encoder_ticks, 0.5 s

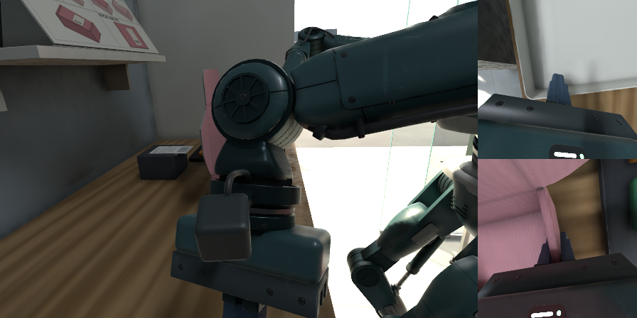R joints 104 20 -126 95 -104 51 -101, 539 -87 22, 39 2 -92, 6 -100 0, 13. L joints 108 69 -121 84 -105 78 -91, 482 547 78, 8 37 -92, 95 -31 -4, 0. Torso joints 348. Base. Camera 453 685 303, 14 -94 -32, -99 -13 -5
3233,2280,615,3131,860,2633,904,13,3281,2828,670,2998,858,2937,1007,0,348,0,0,2048

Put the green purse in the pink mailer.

3225,2277,609,3126,845,2626,913,13,3325,2829,682,3002,868,2989,987,0,347,0,0,2048
